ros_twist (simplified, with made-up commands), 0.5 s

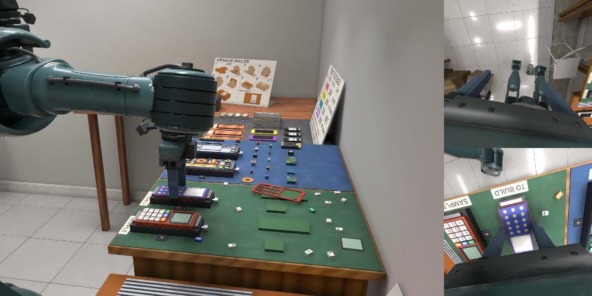R 314 -356 37, 0 0 -100, 95 33 0, 56. L 313 162 269, 0 0 -100, 0 -100 0, 110. Base. Camera -349 -828 428, 83 44 -34, 47 -88 0

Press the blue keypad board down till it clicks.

right_twist: {linear: {x: 0.000, y: 0.000, z: 0.009}, angular: {x: 0.00, y: 0.00, z: -0.02}}
right_gripper: {position: 0.023}
left_twist: {linear: {x: 0.000, y: 0.000, z: 0.000}, angular: {x: 0.00, y: 0.00, z: 0.00}}
left_gripper: {position: 0.110}
cmd_vel: {linear: {x: 0.000, y: 0.000}, angular: {z: 0.000}}
